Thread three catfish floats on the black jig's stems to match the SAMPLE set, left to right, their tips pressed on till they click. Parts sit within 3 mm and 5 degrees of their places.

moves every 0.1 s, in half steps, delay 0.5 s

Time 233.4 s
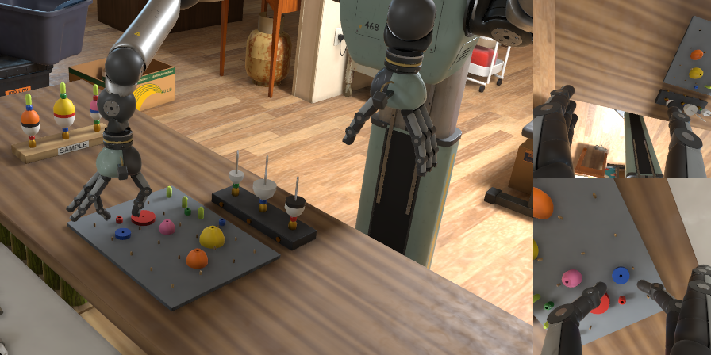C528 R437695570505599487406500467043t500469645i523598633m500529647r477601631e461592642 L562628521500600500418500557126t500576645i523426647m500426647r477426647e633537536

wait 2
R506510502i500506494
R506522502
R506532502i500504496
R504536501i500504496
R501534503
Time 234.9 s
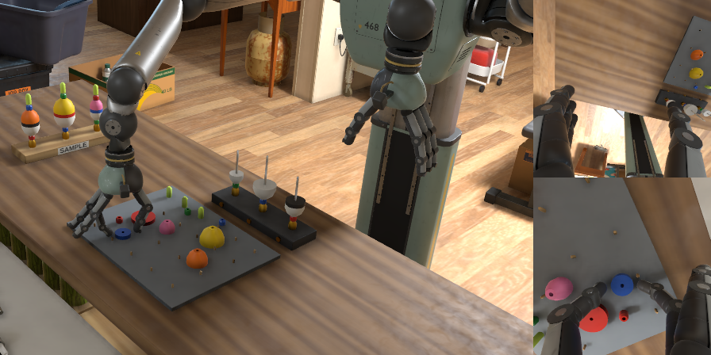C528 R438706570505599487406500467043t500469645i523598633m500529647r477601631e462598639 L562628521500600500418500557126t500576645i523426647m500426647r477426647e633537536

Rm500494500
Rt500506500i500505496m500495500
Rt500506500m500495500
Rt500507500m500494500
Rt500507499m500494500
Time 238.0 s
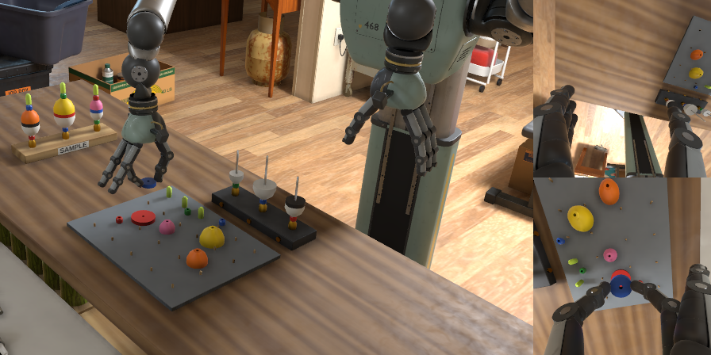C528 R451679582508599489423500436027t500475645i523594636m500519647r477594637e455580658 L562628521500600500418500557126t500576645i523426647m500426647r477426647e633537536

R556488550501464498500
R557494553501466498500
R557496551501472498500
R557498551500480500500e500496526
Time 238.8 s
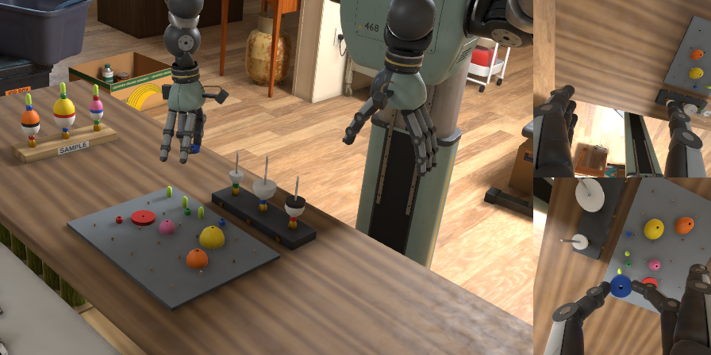C528 R473668602513599496469500405027t500475645i523594636m500519647r477594637e454574675 L562628521500600500418500557126t500576645i523426647m500426647r477426647e633537536

R522498520
R516498513
hold
hold
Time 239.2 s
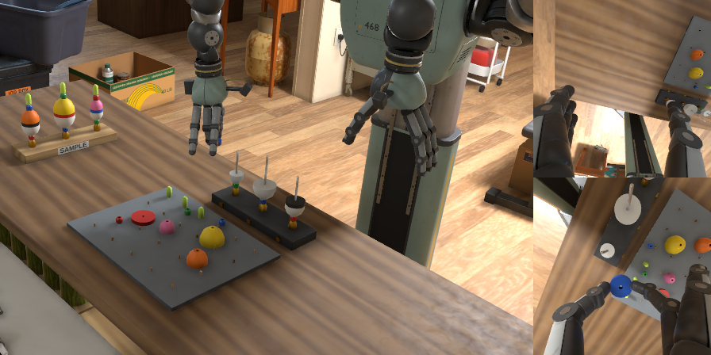C528 R483668612513599497478500402027t500475645i523594636m500519647r477594637e454574682 L562628521500600500418500557126t500576645i523426647m500426647r477426647e633537536

hold
hold
R518504498
R534508496
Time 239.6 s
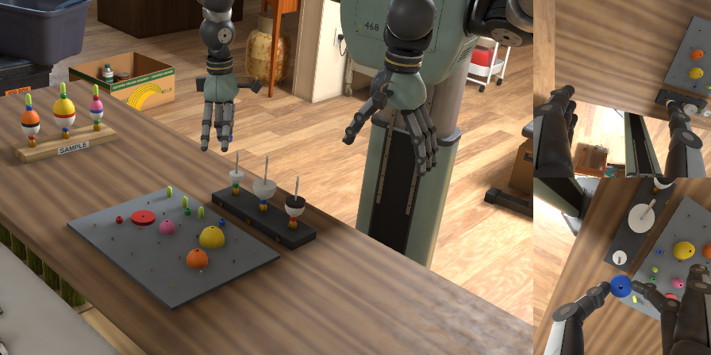C528 R489668617513599497478500402027t500475645i523594636m500519647r477594637e454575685 L562628521500600500418500557126t500576645i523426647m500426647r477426647e633537536

R537514493
R531520493
R520518497
R508514501
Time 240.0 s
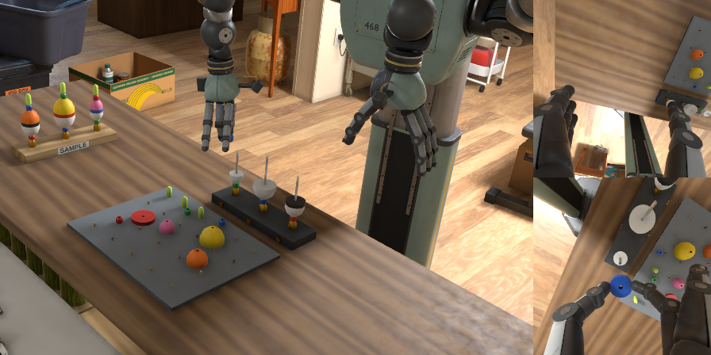C528 R489668617513599497478500402027t500475645i523594636m500519647r477594637e454575685 L562628521500600500418500557126t500576645i523426647m500426647r477426647e633537536

R502514501
R501514503
R501518503e498502495
R502524501
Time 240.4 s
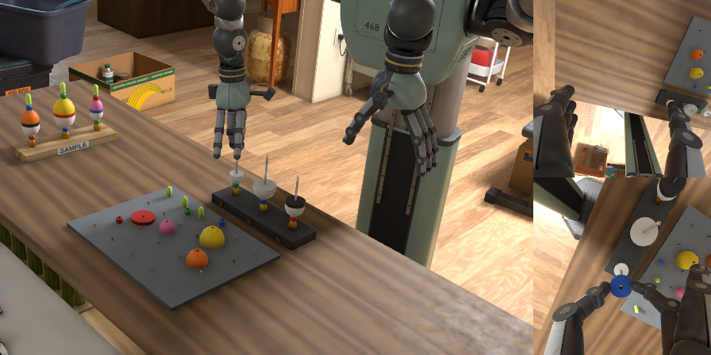C528 R496672616513599497478500402027t500475645i523594636m500519647r477594637e454576679 L562628521500600500418500557126t500576645i523426647m500426647r477426647e633537536

R502534501
R503542503
R502542501
R504538501
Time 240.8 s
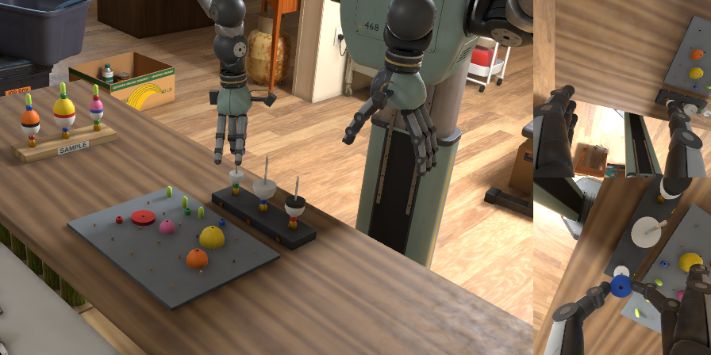C528 R496675616513599497478500402027t500475645i523594636m500520647r477594637e454577678 L562628521500600500418500557126t500576645i523426647m500426647r477426647e633537536

R504528501
R501518503
hold
hold
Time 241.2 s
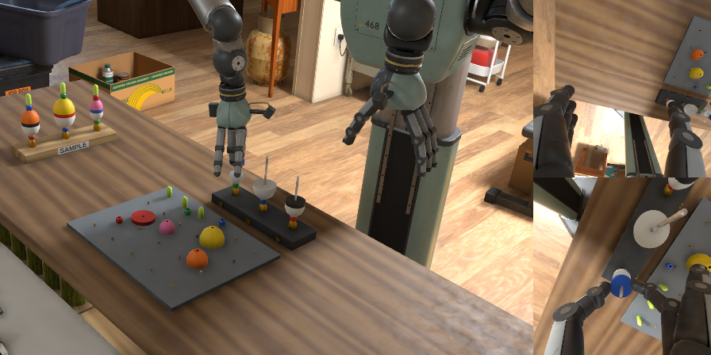C528 R496683616513599497478500402027t500475645i523594636m500520647r477594637e453580676 L562628521500600500418500557126t500576645i523426647m500426647r477426647e633537536

hold
hold
Rt500503499m500496499
Rt500501500m500500501
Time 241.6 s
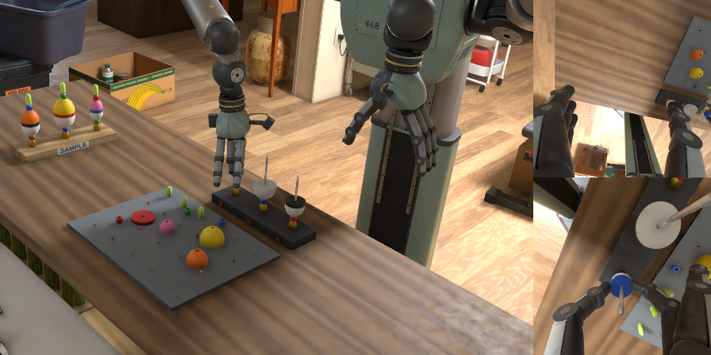C528 R496689616513599497478500402027t500475645i523594636m500520647r477594637e453584674 L562628521500600500418500557126t500576645i523426647m500426647r477426647e633536536

Rt500499500m500501500
Rt500499500
Rt500498500m500500499
Rt500498500m500501500
Rt500494500i500501500m500505500
Rt500495500i500504496m500507500r500504496
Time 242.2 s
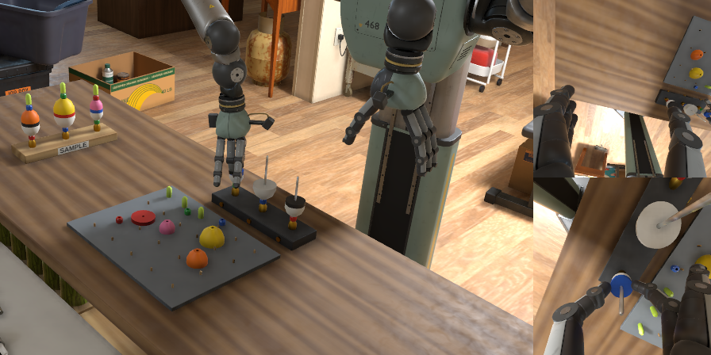C528 R496689616513599497478500402028t500475645i523594636m500521647r477594637e453584674 L562628521500600500418500557126t500576645i523426647m500426647r477426647e633537536

Rt500497500i500505496m500505500r500505496
Ri500507494r500507494
Ri500507494r500507494
Ri500504497r500504497
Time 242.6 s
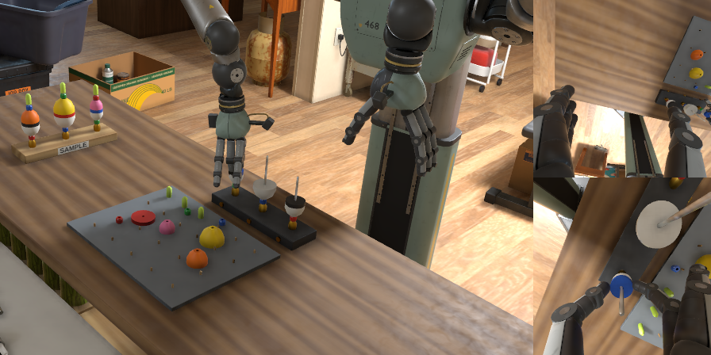C528 R496689616513599497478500402031t500473645i523594636m500522647r477594637e453584674 L562628521500600500418500557126t500576645i523426647m500426647r477426647e633537536

R502492501i500504496r500504496
R502480501t500501500
R502462501
R502446501e501470509
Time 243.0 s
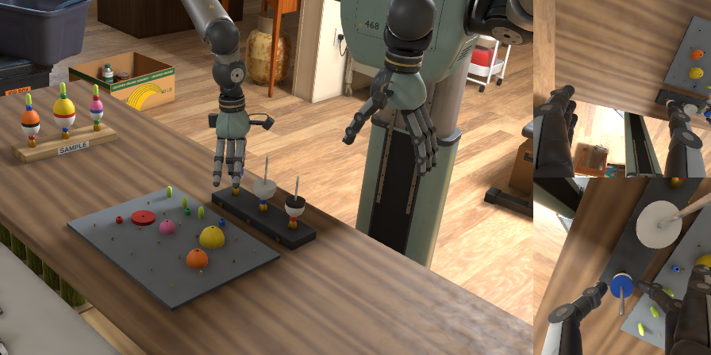C528 R496689616513599497478500402040t500470645i523598634m500528647r477598634e453584674 L562628521500600500418500557126t500576645i523426647m500426647r477426647e633536536

R491432494t500498500m500503500r500501499e502462512
R474422485t500494500m500507500e504462512
R451434472t500490500m500510500e504468506
R428464459502504501500t500490500m500509500
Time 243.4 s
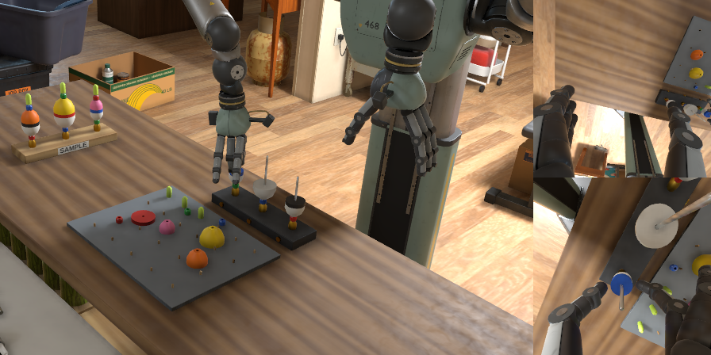C528 R496686616513599497478500402040t500470645i523601630m500528647r477601630e453583675 L562628521500600500418500557126t500576645i523426647m500426647r477426647e633536536

R416492452502508501500
R410508449500512500500
R411520452500514500500
R415528453500516500500e500506457
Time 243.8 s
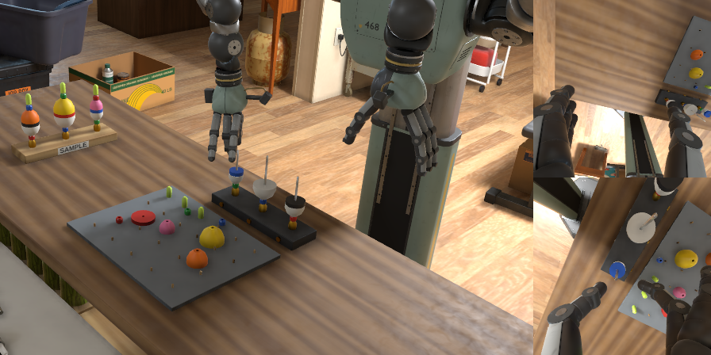C528 R492671614513599497478500402046t500467645i523602629m500532647r477602629e454576678 L562628521500600500418500557126t500576645i523426647m500426647r477426647e633537536

R418538457499518502500e502510451
R423548456499518502500e502520447
R429558461499516502500e506532442
R438560467499514502500e506532446
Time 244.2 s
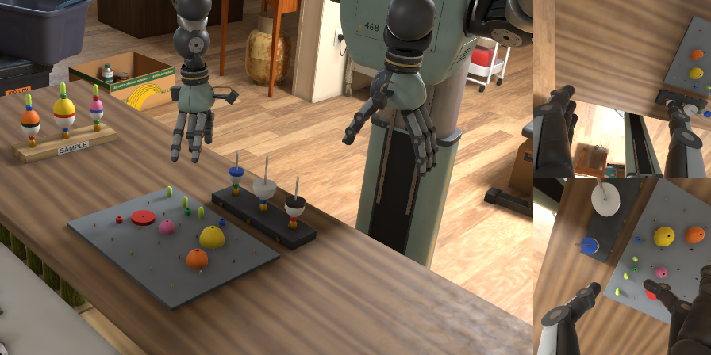C528 R474670603514599496471500404061t500460645i523602629m500539647r477602629e454574675 L562628521500600500418500557126t500576645i523426647m500426647r477426647e633537536

R452558475499512502500
R469550481
R482544491
R493526497
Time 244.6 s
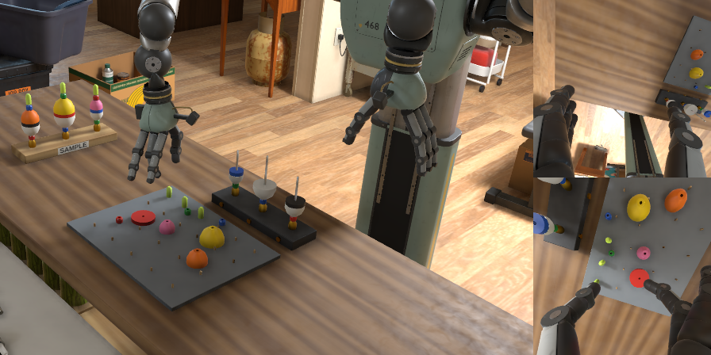C528 R456679593514599495459501409062t500459645i523602629m500539647r477602629e454577666 L562628521500600500418500557126t500576645i523426647m500426647r477426647e633537536

R500514500
hold
hold
hold
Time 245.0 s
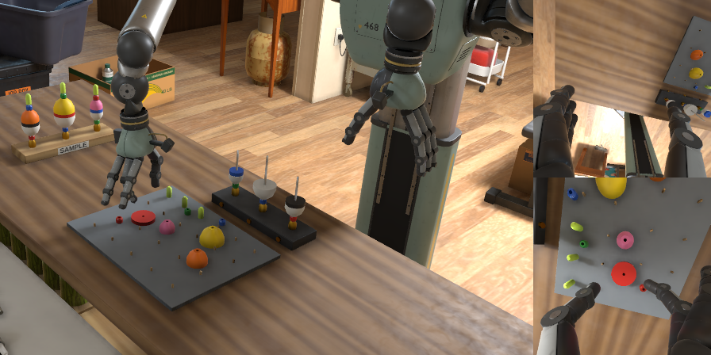C528 R446692588514599494453501412062t500459645i523602629m500539647r477602629e456584656 L562628521500600500418500557126t500576645i523426647m500426647r477426647e633537536

R504510501
R507522503
R507536503
R504542501
R502536501
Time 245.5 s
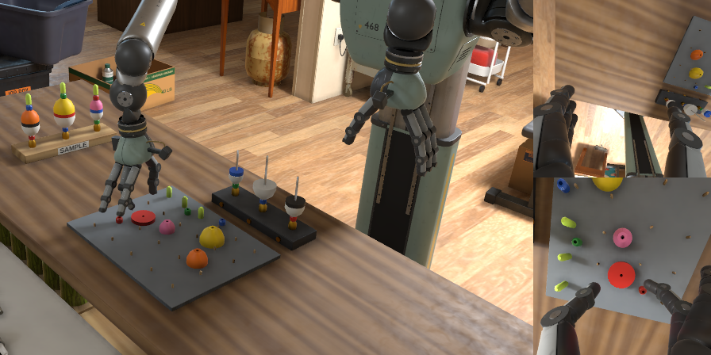C528 R445695587513599494453501412062t500459645i523602629m500539647r477602629e456587654 L562628521500600500418500557126t500576645i523426647m500426647r477426647e633537536

R502524501
R504514501
R502508501
hold
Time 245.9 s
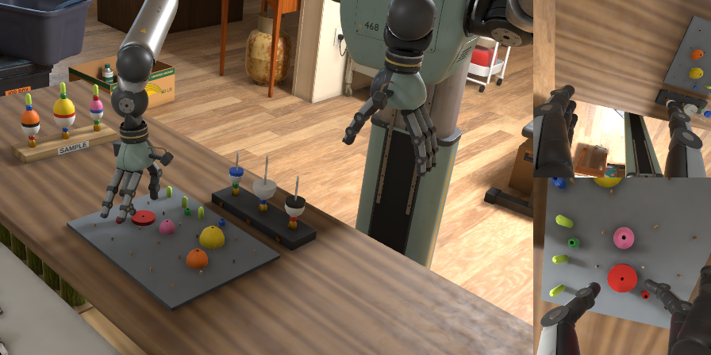C528 R446698587513599494453501412062t500459645i523602629m500539647r477602629e456589653 L562628521500600500418500557126t500576645i523426647m500426647r477426647e633537536

R503502503
Rt500502499m500498500
Rt500505499m500495500
hold
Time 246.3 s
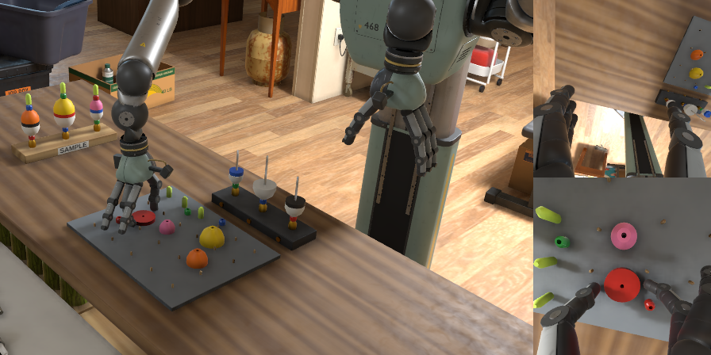C528 R446706587513599494453501412062t500459645i523602629m500539647r477602629e457593652 L562628521500600500418500557126t500576645i523426647m500426647r477426647e633537536

Rt500505500
Rt500505500m500495500
hold
Rt500505500
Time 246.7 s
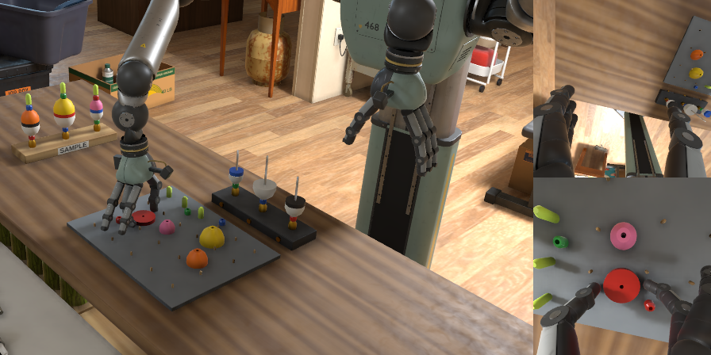C528 R446706587513599493453500412061t500460645i523602629m500538647r477602629e457594652 L562628521500600500418500557126t500576645i523426647m500426647r477426647e633537536

Rm500495500
Rt500505500
Rt500505500
Rt500505500m500495500
Rt500505500
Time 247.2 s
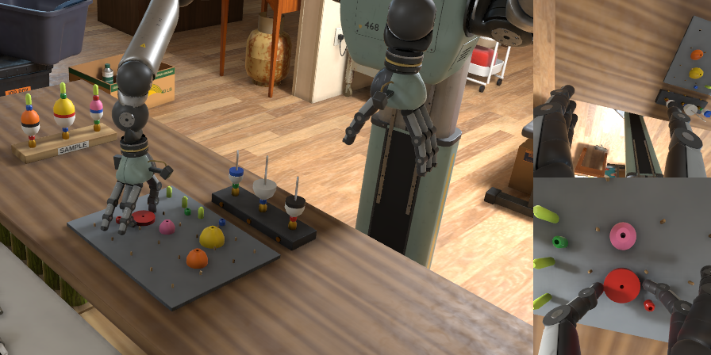C528 R446706587513599493453500412055t500465645i523602629m500537647r477602629e457594652 L562628521500600500418500557126t500576645i523426647m500426647r477426647e633537536

Rt500502500
Rt500503499i500500501r500499501
Rt500505499i500496503m500492499r500496503
Ri500494505r500495504
Ri500494505r500494505
Ri500494504r500495504
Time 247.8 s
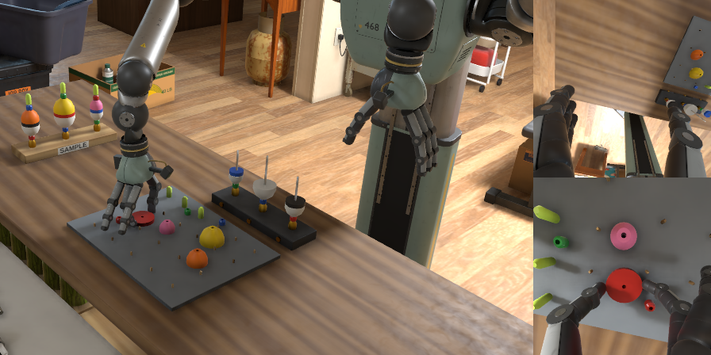C528 R446706587513599493453500412050t500468645i523602629m500536647r477602629e457593652 L562628521500600500418500557126t500576645i523426647m500426647r477426647e633537536

Ri500494505r500495504
Ri500494504r500494504
R503496503i500495504r500494504e502494490
R503488503i500495503r500495504
R502470501
R504450501t500505499i500497502r500496502
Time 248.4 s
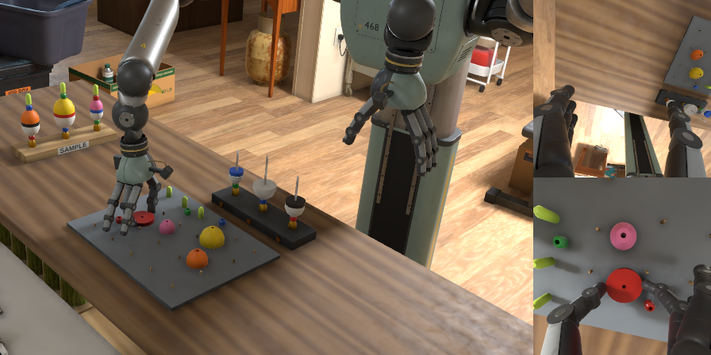C528 R446706587513599493453500412049t500469645i523596634m500535647r477596634e457594652 L562628521500600500418500557126t500576645i523426647m500426647r477426647e633537536

R514432501500498500500
R526418506500492500500
R543412511500484500500
R558412512500480500500e498448521
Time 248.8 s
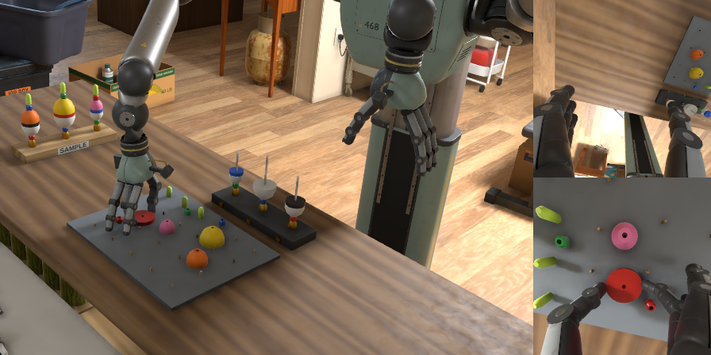C528 R446705587513599494453500412048t500469645i523590639m500535647r477590638e457592651 L562628521500600500418500557126t500576645i523426647m500426647r477426647e633537536

R568412512502474501500
R573414516502472501500
R578422516501472498500
R583430518501472498500
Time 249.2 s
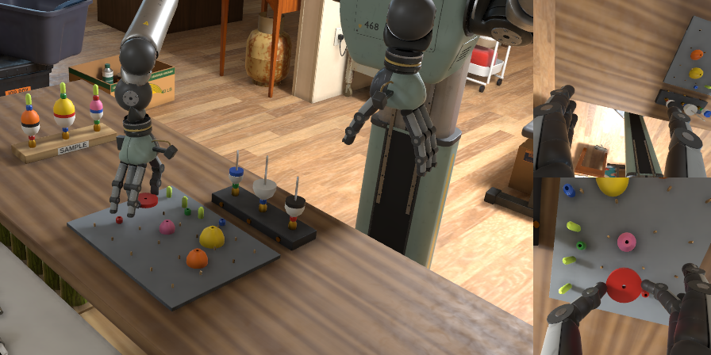C528 R448692588513599494455500410048t500469645i523587641m500535647r477586640e456585656 L562628521500600500418500557126t500576645i523426647m500426647r477426647e633537536

R593450520503474499500
R601470521501478498500e506478491
R601488521501486498500e503488486
R595494520501492498500
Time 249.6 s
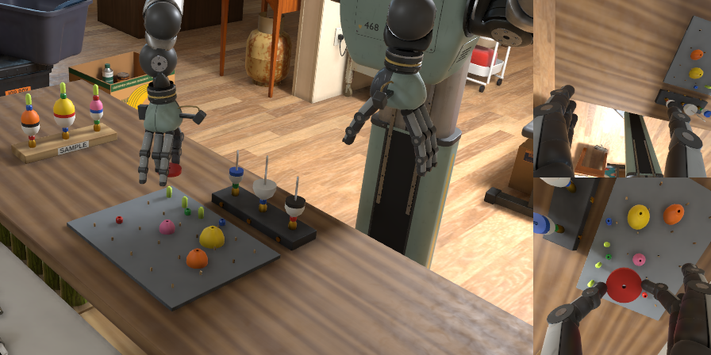C528 R460676590513599496470500405048t500469645i523587641m500535647r477586640e455574662 L562628521500600500418500557126t500576645i523426647m500426647r477426647e633537536

R583498520
R563498514
R543498511
R528500507
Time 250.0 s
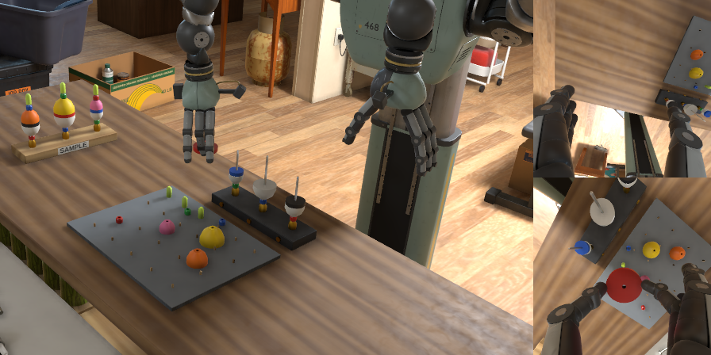C528 R482663595514599499491500400048t500469645i523587641m500535647r477586640e456569664 L562628521500600500418500557126t500576645i523426647m500426647r477426647e633537536

R514500503
hold
hold
hold
